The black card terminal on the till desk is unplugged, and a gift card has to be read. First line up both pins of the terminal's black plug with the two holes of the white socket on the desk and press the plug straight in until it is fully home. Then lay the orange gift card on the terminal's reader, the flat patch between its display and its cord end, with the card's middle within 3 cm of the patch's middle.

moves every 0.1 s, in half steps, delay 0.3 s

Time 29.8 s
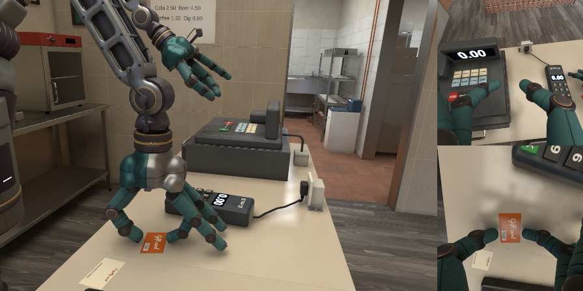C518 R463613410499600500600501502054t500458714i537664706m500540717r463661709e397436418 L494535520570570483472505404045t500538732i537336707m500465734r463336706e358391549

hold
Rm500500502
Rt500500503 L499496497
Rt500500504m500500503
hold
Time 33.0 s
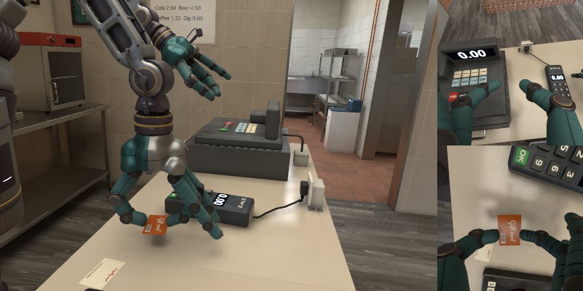C518 R465602411500600500600500502044t500461708i537639725m500533711r463645722e392429419 L493535520569570483472505404045t500538732i537336707m500465734r463336706e358391549

R568460542499512502500
R576472544500514500500
R583486549501516498500
R592492554501518498500
R589500555501516498500
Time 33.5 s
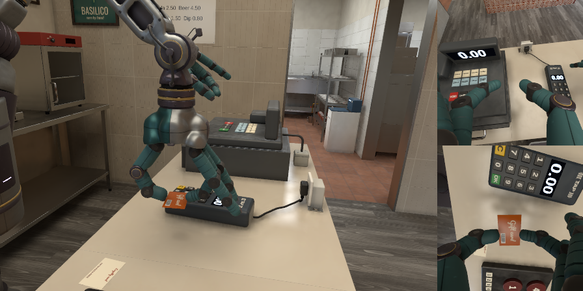C518 R479588420499600500600501492044t500461708i537639725m500533711r463645722e393432427 L493535520570570483472505404045t500538732i537336707m500465734r463336706e358391548

R583506549500516496500
R576516544500514496500
R573522542503512495500
R562530537503508495500
R553534528503506495500
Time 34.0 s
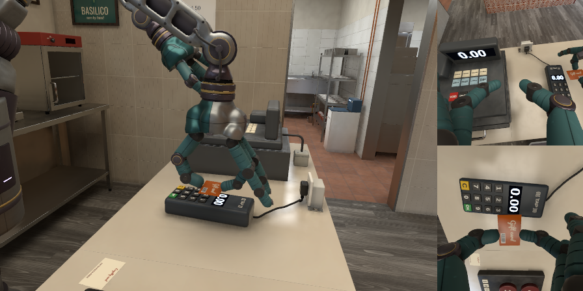C518 R499587432498600499598502479044t500461708i537639725m500533711r463645722e401449433 L494535520570570483472505404045t500538732i537336707m500465734r463336706e358391548

R537532520
R526526515
R516518508
R511510505
R504504502502502496500
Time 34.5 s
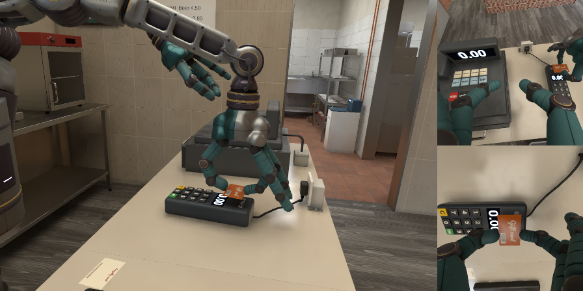C518 R514594441498600499596502472044t500461708i537639725m500533711r463645722e408475433 L494535520570570483472505404045t500538732i537336707m500465734r463336706e358391548

hold
hold
hold
hold
hold
